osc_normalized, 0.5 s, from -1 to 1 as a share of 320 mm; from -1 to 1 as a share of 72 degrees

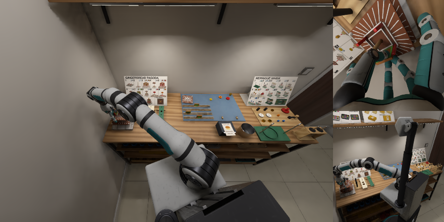R 696 368 1034, 16 -14 -98, 35 93 -7, 4, tips 0 -9 146, 89 -29 145, 6 8 147, -6 8 146, -89 -29 145. Base. Camera 14 163 1761, 58 -22 -78, -35 -94 0

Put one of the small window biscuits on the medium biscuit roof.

[-0.002, -0.002, 0.024, -0.003, -0.006, 0.000, 1.00, 0.000, 0.000, 0.000, 0.000, 0.000, 0.000, 0.000, 0.000, 0.000, 0.000, 0.000, 0.000, 0.000, 0.000, 0.000, 0.000, 0.000, 0.000]
